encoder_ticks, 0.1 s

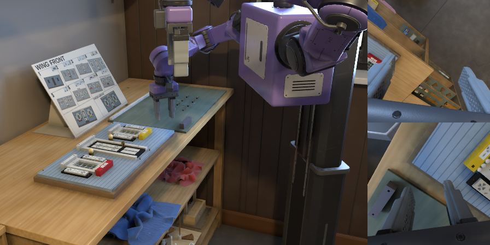R joints 41 66 120 128 32 108 -85, 379 -236 77, 0 0 -100, 96 30 0, 44. L joints 165 62 40 114 -14 -121 81, 401 300 395, 0 0 -100, 0 100 0, 94. Torso joints 823. Base. Camera 513 1139 600, -14 -92 -37, -99 15 -1
2519,2804,3416,3503,2417,3273,1083,44,3921,2751,2509,3341,1887,669,2974,94,823,0,0,2048

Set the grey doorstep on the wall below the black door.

2484,2838,3439,3538,2424,3255,1219,44,3922,2751,2509,3341,1887,669,2975,94,823,0,0,2048
